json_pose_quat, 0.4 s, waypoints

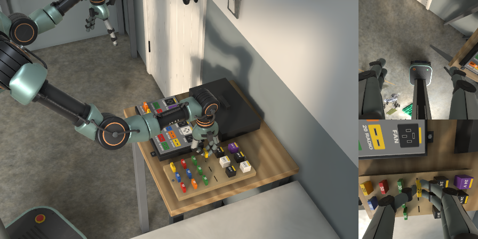R 525 -541 41, 5 -2 -100, 89 -44 5, 2, tips 0 -9 144, 12 10 146, -12 10 146. L 617 69 195, 0 0 -100, 0 -100 0, 126, tips 0 75 145, 12 -74 147, -12 -74 147. Base. Camera -318 -1155 1243, 53 46 -71, 66 -75 1
{"right": {"position": [0.525, -0.541, 0.041], "rotation": [0.022, 0.850, 0.527, 0.013], "gripper": 0.002, "thumb": [0.000, -0.009, 0.144], "index": [0.012, 0.010, 0.146], "middle": [-0.012, 0.010, 0.146]}, "left": {"position": [0.617, 0.069, 0.195], "rotation": [0.001, -1.000, 0.000, 0.001], "gripper": 0.126, "thumb": [0.000, 0.075, 0.145], "index": [0.012, -0.074, 0.147], "middle": [-0.012, -0.074, 0.147]}, "base": [0.000, 0.000, 0.000]}

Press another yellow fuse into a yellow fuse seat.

{"right": {"position": [0.533, -0.475, 0.076], "rotation": [0.028, 0.850, 0.526, 0.019], "gripper": 0.000, "thumb": [0.000, 0.030, 0.113], "index": [0.012, -0.024, 0.125], "middle": [-0.012, -0.023, 0.125]}, "left": {"position": [0.617, 0.069, 0.196]}}
